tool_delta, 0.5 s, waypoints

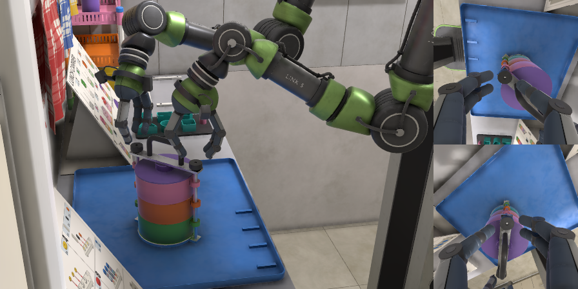R -169 530 1103, 0 100 0, 32 0 95, 38, tips 0 -26 145, 12 28 146, -12 29 147. L -34 531 1028, 0 100 0, -98 0 -19, 35, tips 0 26 146, 12 -27 147, -12 -27 147. Base. Camera 761, 1 45 89, 100 -2 0

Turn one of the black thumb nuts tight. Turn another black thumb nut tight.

R509605450500500493498t500499500i500498501m500496500 L560460465500501447499t500501500i500502500m500501500 B500500500
